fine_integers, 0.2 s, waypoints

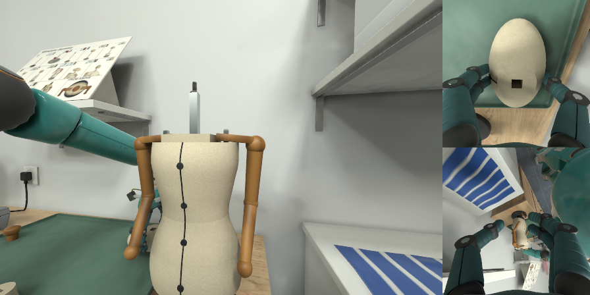R 210 -349 1196, 24 45 -86, -87 50 2, 39, tips 0 -29 145, 12 27 147, -12 27 147. L 602 303 832, 0 0 -100, 100 -4 0, 84, tips 0 52 145, 12 -49 146, -12 -49 146. Base. Head 10 2. Camera 198 16 1114, 98 18 -3, 18 -98 0
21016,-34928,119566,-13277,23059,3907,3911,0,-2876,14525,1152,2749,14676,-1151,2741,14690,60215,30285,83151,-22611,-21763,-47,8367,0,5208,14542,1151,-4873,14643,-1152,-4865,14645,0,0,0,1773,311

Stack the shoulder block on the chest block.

20990,-34961,119556,-13273,23055,3910,3938,0,-2872,14531,1151,2769,14684,-1151,2777,14697,60683,28236,85750,-22609,-21760,-46,6897,0,1464,13957,1151,-1890,14244,-1151,-1784,14240,1,17,0,1753,310
